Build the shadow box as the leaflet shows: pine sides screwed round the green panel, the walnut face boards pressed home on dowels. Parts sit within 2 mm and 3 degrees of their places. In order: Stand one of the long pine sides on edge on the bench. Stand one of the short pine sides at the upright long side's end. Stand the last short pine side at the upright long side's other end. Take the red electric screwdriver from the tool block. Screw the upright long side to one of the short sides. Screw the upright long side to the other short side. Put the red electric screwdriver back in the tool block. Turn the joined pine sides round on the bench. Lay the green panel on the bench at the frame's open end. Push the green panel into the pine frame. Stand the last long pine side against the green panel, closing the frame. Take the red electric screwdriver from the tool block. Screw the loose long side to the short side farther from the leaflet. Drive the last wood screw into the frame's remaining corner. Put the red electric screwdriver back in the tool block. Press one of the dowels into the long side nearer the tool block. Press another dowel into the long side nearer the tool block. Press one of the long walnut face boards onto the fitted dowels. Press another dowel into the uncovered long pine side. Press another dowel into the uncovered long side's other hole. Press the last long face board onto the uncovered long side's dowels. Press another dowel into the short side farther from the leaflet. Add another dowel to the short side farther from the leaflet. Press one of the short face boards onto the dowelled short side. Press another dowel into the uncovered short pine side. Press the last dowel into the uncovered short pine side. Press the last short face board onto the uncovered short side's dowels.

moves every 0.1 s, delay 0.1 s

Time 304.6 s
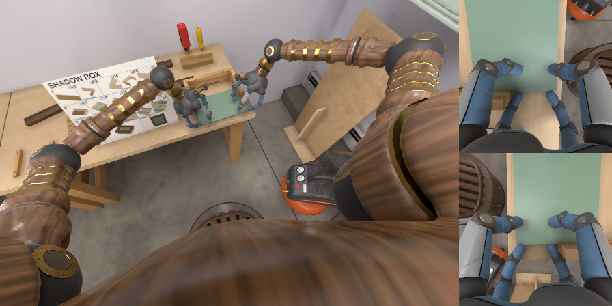C565 R518678405460590484536531588070t500454679i545500679m505544678r459496677e619576351 L464678385535593512586474456073t500545679i546500679m505453678r458505676e371620298

R507498499501500501500m497501501r497501501 L497499495m496501501r497497502
R507499498m495500500r497504501 L496499495m494503501r499494502
R507499498m495499500r498505501 L496499496r500494502
R505499498 L497500497m497502500r500496501
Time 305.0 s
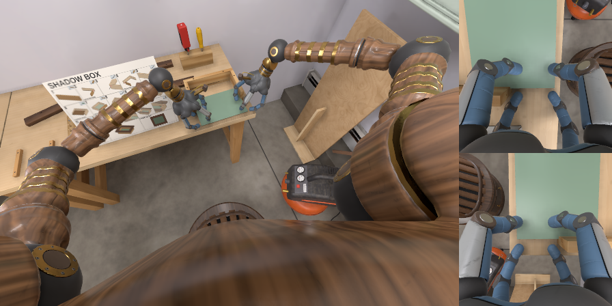C565 R521677405459590485535531588073t500454679i546500679m502546679r455497678e623576349 L463678383534593513586474456074t500545679i546500679m502453679r454503678e369620296

R502499499 L498500497
hold
R500499499
L500499499
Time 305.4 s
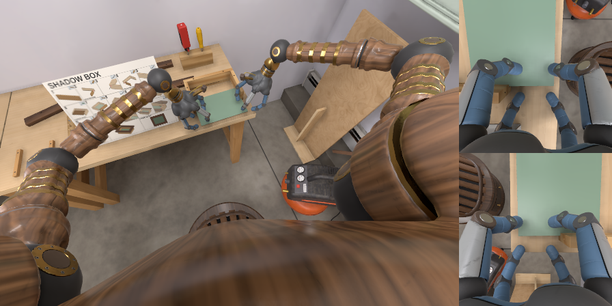C565 R522677405459590485535531588072t500454679i546500679m500546679r454500678e623576349 L462678383534593513586474456072t500545679i546500679m500454679r454500679e369621296

R500498498t500503500i497500500m500498500r502500500
R500494496t500508500i492500500m500492500r507500500 L500496497
R501488492t500502500i499500500m500499500r501500500 L501492495
R502482488t500509496i486500495m500486495r514500495 L502489493e497495502
R500480484502500498500t500502500i498500500m500498500r501500500 L502487491e497494502
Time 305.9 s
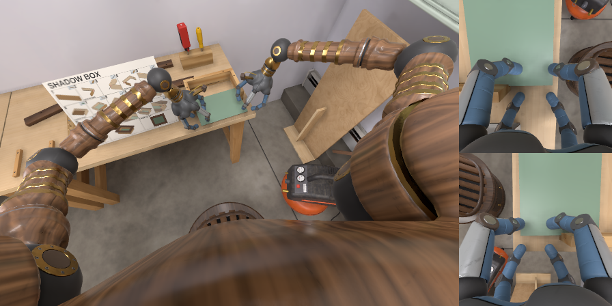C565 R523675403459590485535531588062t500459679i541500679m500542679r458500679e624575348 L463676382534593513586474456072t500545679i546500679m500454679r454500679e368620296

R489486482507501495500t500502501i498500501m500498501r502500501 L501485490e497495501
R477494480512502493500t500500502i500500502m500500502r499500502 L499483491e496495500
R471498480514502492500t500503501m500497501r502500501 L494481491e494493499
R471500481514502492500t500505498i493500498m500493498r506500498 L489478492e491491498
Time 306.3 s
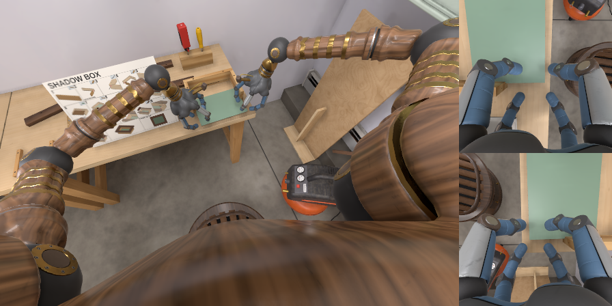C565 R517670396466594498539516591054t500463679i536500679m500537679r462500678e622559351 L463669378534593513586474456072t500545679i546500679m500454679r454500679e365617295

R471501481514502493500t500518492i475500488m500475488r525500489 L486476493e490490497
R471501481514502493500t500502500i498500500m500498500r502500500e469496520 L485475493e489489496
R471501482514502492500t500506498i492500497m500491497r508500497e465506521 L484475493e489488496
R473503483514503492500t500491504i513500506m500513506r488500506 L484475494
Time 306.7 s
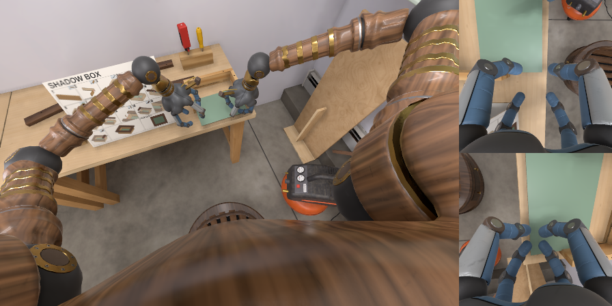C565 R505671389478596519542492590032t500473676i524500675m500525675r474500675e609556359 L457659375534593513586474456072t500545679i546500679m500454679r454500679e360613293

R476509487512502494500t500493503i510500504 L483475494
R482514493509501496500 L483476494
R490515497 L487480495
R498512500501501499500 L490485496
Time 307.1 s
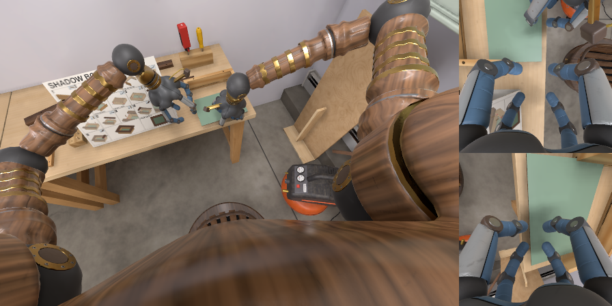C565 R496675385486593534543475587048t500466679i534500679m500534679r466500679e598563365 L450648373534593513586474456072t500545679i546500679m500454679r454500679e356608290

R501506501 L495491497
hold
hold
hold
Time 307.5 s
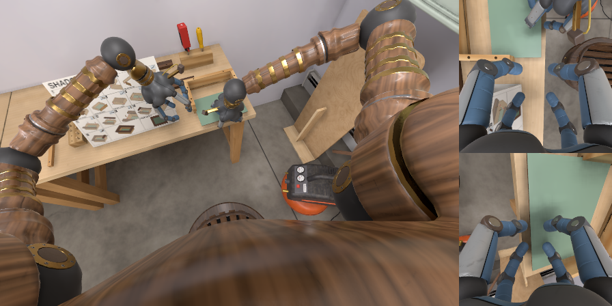C565 R496678385487593534544474586049t500466679i534500679m500534679r465500679e597564365 L448645372534593513586474456072t500545679i546500679m500454679r454500679e355608290

hold
R499500501
R498501503
R496501508
R495501513 L500499499
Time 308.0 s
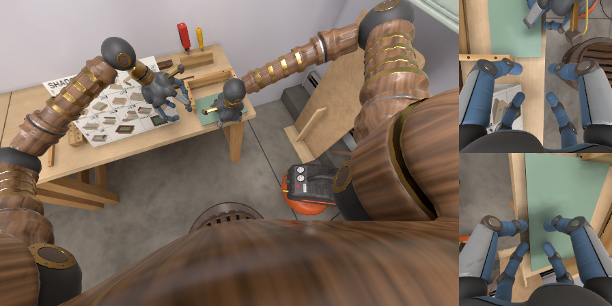C565 R495678387487593534544474586049t500466679i534500679m500534679r465500679e597565365 L448645372534593513586474456072t500545679i546500679m500454679r454500679e355608290

R493500517
R492499520
R492499522r500501500
R492500522501500500500
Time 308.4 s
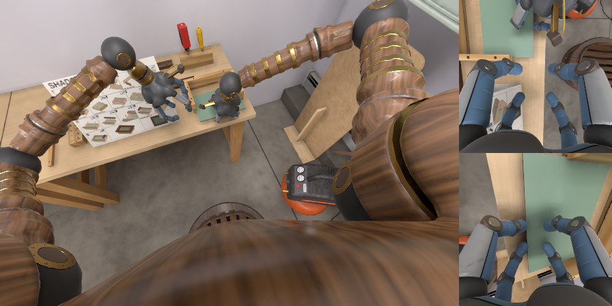C565 R492679395487593534544475586049t500465679i534500679m500535679r465499679e593564367 L448645372534593513586474456072t500545679i546500679m500454679r454500679e355607290

R492500522501501500500
R492499521t500500499
R493499517
R495499513
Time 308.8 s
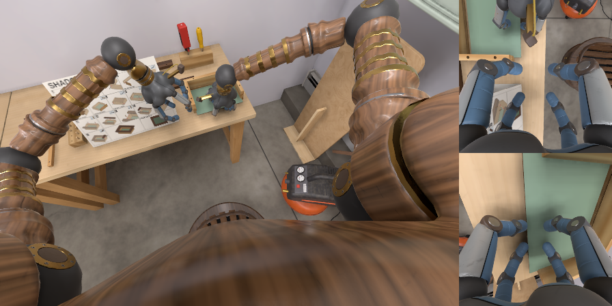C565 R488679405487593534544474586049t500465678i534500679m500535679r465500679e588564368 L448645372534593513586474456072t500545679i546500679m500454679r454500679e355607290

R497499508
R498498505t500500501
R498499503
R499499503
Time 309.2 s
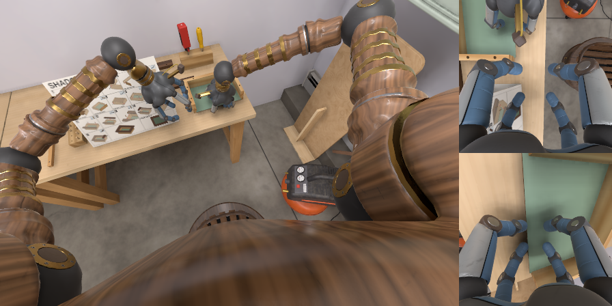C565 R487679409487593535544474586050t500465679i534500679m500535679r465500679e587564369 L448645372534593513586474456072t500545679i546500679m500454679r454500679e355608290

hold
R500499500
hold
Rt500501499
hold
R501500496
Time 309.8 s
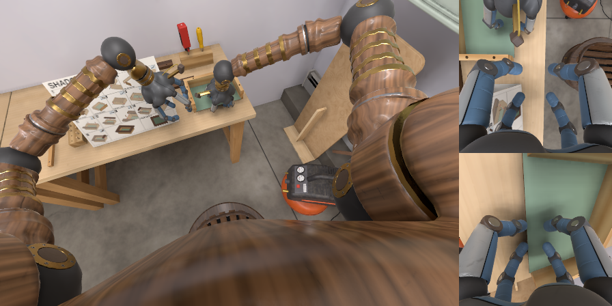C565 R486679409487593535544474586050t500465679i534500679m500535679r465500679e586564369 L448645372534593513586474456072t500545679i546500679m500454679r454500679e355608290

R503498493
R505491489
R505482486
R505473486t500499501
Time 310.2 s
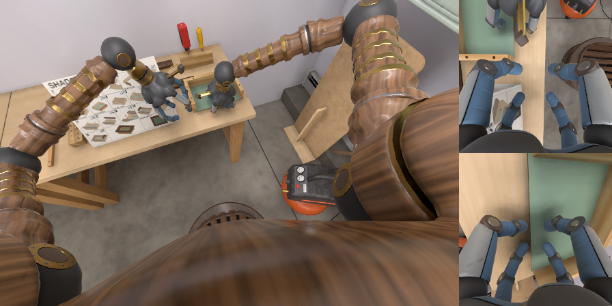C565 R488676406487593535544474586049t500466678i534500679m500535679r465500679e589561368 L448645372534593513586474456072t500545679i546500679m500454679r454500679e355608290

R505469488
R504471491
R502477493
R501488496
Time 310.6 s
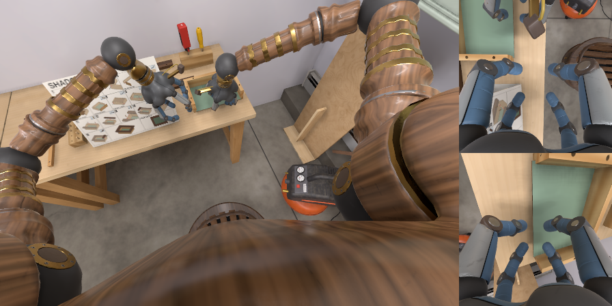C565 R489665402487593535544474586050t500465679i534500679m500535679r465500679e592554367 L448645372534593513586474456072t500545679i546500679m500454679r454500679e355608290

R500496498
hold
hold
R509491495498500499500t500495500i506500500m500505500r495500500 L501488498t500506500i505500500m500495500r495500500e498491504
R518482490497500499500t500490500i511500500m500511500r490500500 L501475496t500511500i511500500m500490500r489500500e497485507
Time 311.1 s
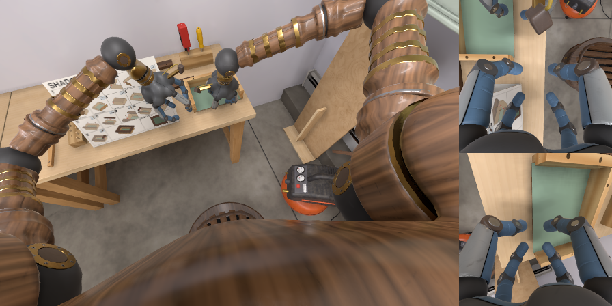C565 R490662400487593534544474586050t500465679i535500679m500535679r465500679e594550366 L448645372534593513586474456073t500546679i546500679m500454679r454500679e355606290

R526474485495500499500t500485500i516500500m500516500r485500500 L502463494t500515500i515500500m500485500r485500500e497480510
R531470483494500498500t500484500i517500500m500518500r483500500 L502457494t500517500i517500500m500483500r483500500e497478511
R533467482494500497500t500483499i518500500m500518500r482500500 L499455494499500501500t500513500i514500500m500486500r486500500e497475511
R533467482493500497500t500483500i518500500m500518500r482500500 L494457493499500502500e496472510
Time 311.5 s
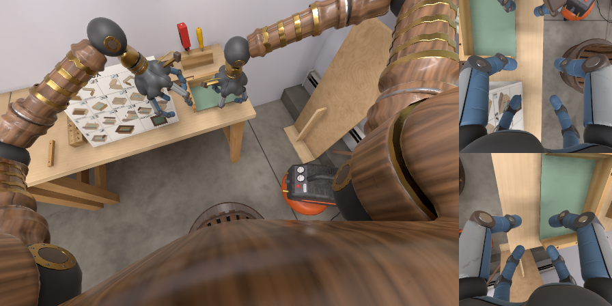C565 R502650394490596528544479588087t500446679i553500679m500553679r448500679e605538359 L448628370534593513586475457109t500565679i564500679m500437679r437500679e353596294

R533468482493500497500t500485500i516500500m500515500r484500500 L485460492499499504500e494471506
R532468482493500497500t500491500m500510500 L476465492498499506500e492470502
R532467481493500497500e525481477 L468473492497498508500e490469498
R532468481492500497500e531499478 L462480491497497510500
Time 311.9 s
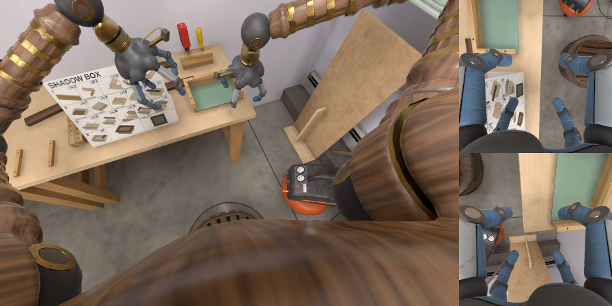C565 R516636386493598518543486589121t500429679i570500679m500570679r430500679e616527349 L440612367527596512589480458119t500569679i569500679m500431679r431500679e348583295

R533468482492500497500e530501478 L460485491497497511500
R533468483493500497500e525494477 L460488492497498511500
R532468482493501497500e525503478 L459490492496498511500e488461486
R530469482493501497500e523506480 L460490492496498511500e488456486
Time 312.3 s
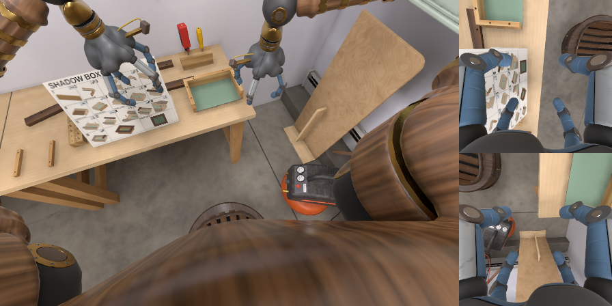C565 R529624379496599509542493590122t500429679i571500679m500571679r429500679e626526340 L424607364513599509592491462119t500569679i570500679m500431679r431500679e344574291

R527474485494500498500 L465490493497497509500
R522479488495500498500 L473492494498498507500e493466487
R512488493497500498500 L484496496499499505500e497470493
R504495497 L494498498e500488499
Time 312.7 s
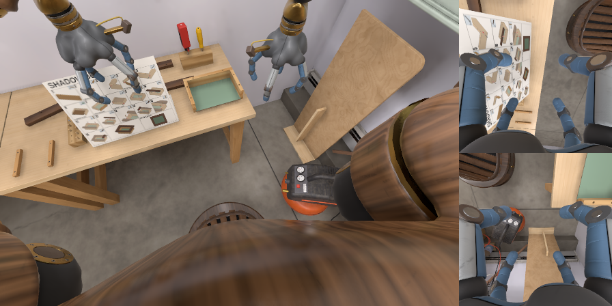C565 R541612372499600501543500590122t500429679i571500679m500571679r429500679e636524330 L407602362498600505594503465119t500569679i570500679m500431679r431500679e339554284

hold
hold
hold
hold
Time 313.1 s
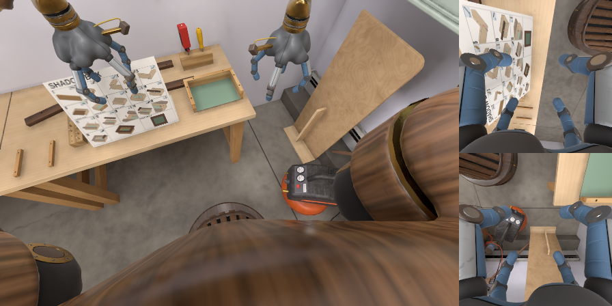C565 R541612372500600500543500590122t500429679i571500679m500571679r429500679e636524330 L407603362498600504594504466119t500569679i570500679m500431679r431500679e339555284

B502502500
B507507498
B514513496
R497500501 B523520495
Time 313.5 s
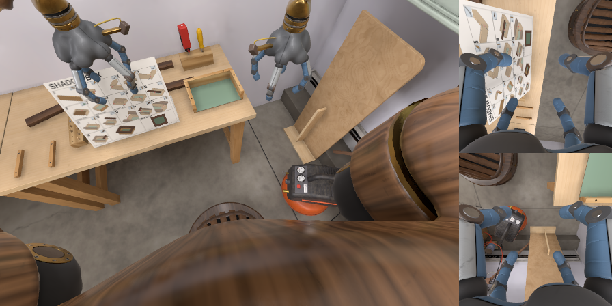C565 R541612372499600500543500590122t500429679i571500679m500571679r429500679e634525331 L406602362497600505594504466119t500569679i570500679m500431679r431500679e337555286

B530527494
B536533492
B541537491
B544539490
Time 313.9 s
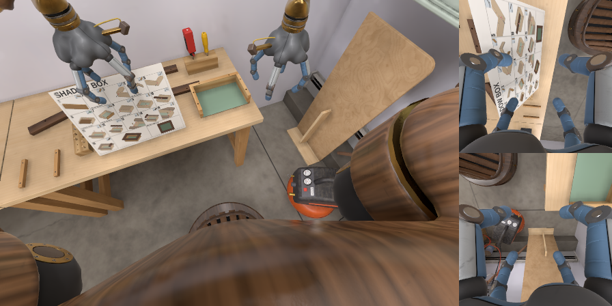C565 R541612372500600500543500590122t500429679i571500679m500571679r429500679e633525332 L406603362497600504594504466119t500569679i570500679m500431679r431500679e336555286

B545540489
B545541489
B543540490
B540537491
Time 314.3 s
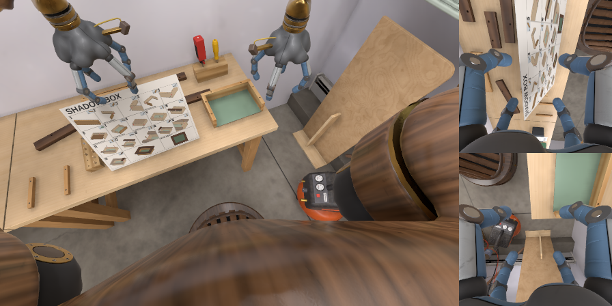C565 R541612372500600500543500590122t500429679i571500679m500571679r429500679e636524330 L407603362498600504594504466119t500569679i570500679m500431679r431500679e339555284

B536532492
B531527493
B524521495
B516515496
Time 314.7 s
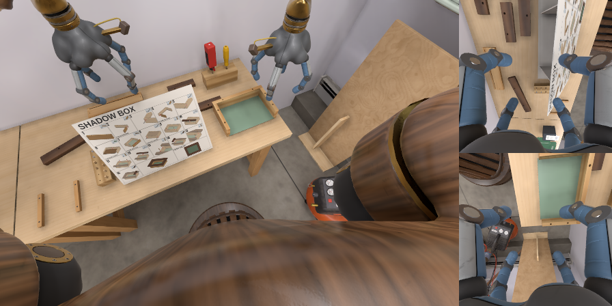C565 R542612371500600500543500590122t500429679i571500679m500571679r429500679e636524330 L407603361498600504594503466119t500569679i570500679m500431679r431500679e339555284

B508508498
hold
hold
hold
